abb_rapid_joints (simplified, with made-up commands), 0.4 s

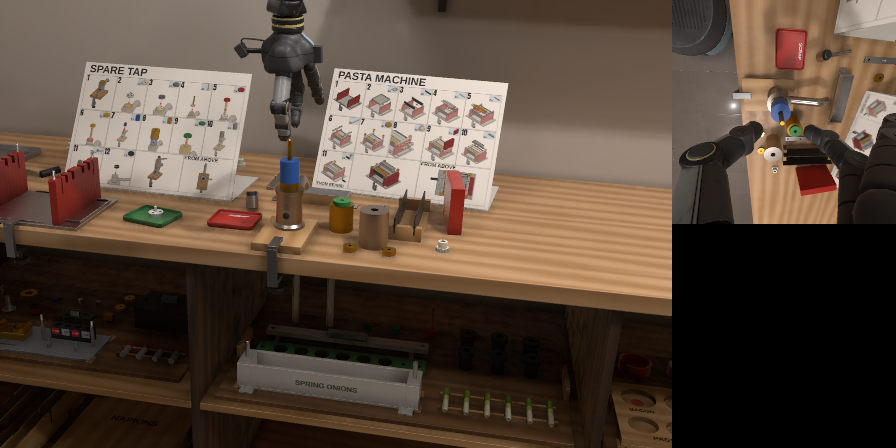R joints 24 34 -17 90 16 53 -48, 667 -421 233, 9 -1 -100, 100 3 9, 55, tips 0 -41 176, 30 124 157, 0 37 178, -30 124 157. Torso joints 557. Camera -794 -851 600, 91 21 -35, 23 -97 3
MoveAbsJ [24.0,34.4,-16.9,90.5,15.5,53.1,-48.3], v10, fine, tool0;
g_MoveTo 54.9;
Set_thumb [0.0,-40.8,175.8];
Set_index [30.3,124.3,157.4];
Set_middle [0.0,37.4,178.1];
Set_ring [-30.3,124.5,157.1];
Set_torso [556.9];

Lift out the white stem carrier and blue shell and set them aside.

MoveAbsJ [24.2,35.0,-16.7,90.9,15.8,52.0,-48.5], v30, fine, tool0;
g_MoveTo 40.6;
Set_thumb [0.0,-33.2,175.8];
Set_index [30.3,124.1,158.1];
Set_middle [0.0,29.8,178.1];
Set_ring [-30.3,124.4,157.2];
